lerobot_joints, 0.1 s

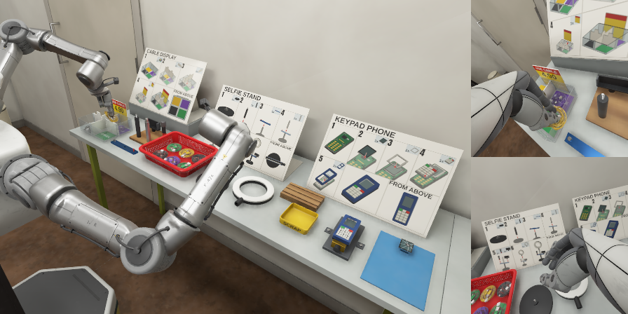R joints 11 81 34 86 -84 81 -140, 532 -533 239, 31 64 -71, 90 -44 0, 16, tips 16 35 134, 26 67 135, 7 67 135, -11 43 71. L joints 125 54 -102 108 -87 89 -50, 545 122 134, 9 -12 -99, -58 -81 5, 0, tips 17 -41 135, 20 -56 136, 7 -49 67, -12 -47 60. Torso joints 536. Base. Camera -169 -1055 705, 70 48 -52, 59 -80 5
{"right_j1.pos": 11.3, "right_j2.pos": 81.0, "right_j3.pos": 33.6, "right_j4.pos": 85.8, "right_j5.pos": -84.0, "right_j6.pos": 80.6, "right_j7.pos": -140.2, "right_grip.pos": 15, "right_thumb_x.pos": 15.9, "right_thumb_y.pos": 34.7, "right_thumb_z.pos": 134.3, "right_index_x.pos": 25.9, "right_index_y.pos": 66.6, "right_index_z.pos": 135.3, "right_middle_x.pos": 7.1, "right_middle_y.pos": 66.7, "right_middle_z.pos": 135.4, "right_ring_x.pos": -10.5, "right_ring_y.pos": 43.1, "right_ring_z.pos": 71.0, "left_j1.pos": 125.3, "left_j2.pos": 54.4, "left_j3.pos": -101.7, "left_j4.pos": 108.2, "left_j5.pos": -86.6, "left_j6.pos": 89.3, "left_j7.pos": -50.4, "left_grip.pos": 0, "left_thumb_x.pos": 17.0, "left_thumb_y.pos": -41.3, "left_thumb_z.pos": 134.7, "left_index_x.pos": 19.9, "left_index_y.pos": -56.5, "left_index_z.pos": 136.1, "left_middle_x.pos": 6.7, "left_middle_y.pos": -48.7, "left_middle_z.pos": 67.4, "left_ring_x.pos": -11.6, "left_ring_y.pos": -47.0, "left_ring_z.pos": 60.1, "t1.pos": 535.5, "forward.pos": 0.0, "left.pos": 0.0, "turn_left.pos": 0.0}

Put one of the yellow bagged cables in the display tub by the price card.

{"right_j1.pos": 11.4, "right_j2.pos": 81.2, "right_j3.pos": 33.5, "right_j4.pos": 85.7, "right_j5.pos": -84.0, "right_j6.pos": 80.6, "right_j7.pos": -140.2, "right_grip.pos": 15, "right_thumb_x.pos": 15.9, "right_thumb_y.pos": 34.6, "right_thumb_z.pos": 134.3, "right_index_x.pos": 26.0, "right_index_y.pos": 65.9, "right_index_z.pos": 135.3, "right_middle_x.pos": 7.1, "right_middle_y.pos": 66.8, "right_middle_z.pos": 135.4, "right_ring_x.pos": -10.5, "right_ring_y.pos": 43.0, "right_ring_z.pos": 71.1, "left_j1.pos": 124.2, "left_j2.pos": 58.0, "left_j3.pos": -104.9, "left_j4.pos": 104.5, "left_j5.pos": -87.1, "left_j6.pos": 91.5, "left_j7.pos": -57.3, "left_grip.pos": 0, "left_thumb_x.pos": 19.7, "left_thumb_y.pos": -61.0, "left_thumb_z.pos": 127.3, "left_index_x.pos": 21.2, "left_index_y.pos": -36.3, "left_index_z.pos": 127.9, "left_middle_x.pos": 6.8, "left_middle_y.pos": -48.3, "left_middle_z.pos": 67.2, "left_ring_x.pos": -11.6, "left_ring_y.pos": -47.1, "left_ring_z.pos": 60.1, "t1.pos": 534.8, "forward.pos": 0.0, "left.pos": 0.1, "turn_left.pos": 0.0}
